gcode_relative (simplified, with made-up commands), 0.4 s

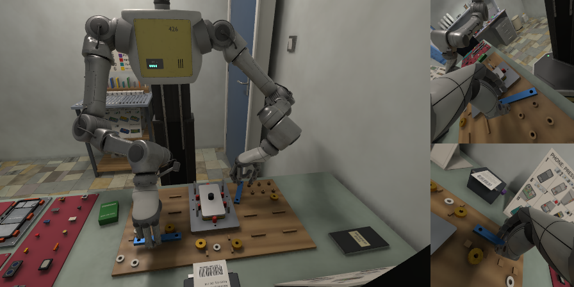R 655 -37 44, 3 0 -100, 100 0 3, 15, tips 16 34 134, 25 65 135, 7 65 135, -11 44 66. L 478 267 77, 0 -3 -100, 15 99 -3, 29, tips 15 -28 134, 26 -73 136, 7 -73 135, -11 -43 71. Base. Camera 1088 63 544, -88 14 -45, 15 99 1

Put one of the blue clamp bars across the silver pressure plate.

T1 G91 G1 X-27.4 Y57.4 Z39.0 A0.0 B0.0 C0.0 S0.3
T1 M100 (ring) 0.0 1.3 -4.7
T2 G91 G1 X-13.0 Y36.9 Z-5.1 A0.5 B-0.1 C-11.3 S28.7
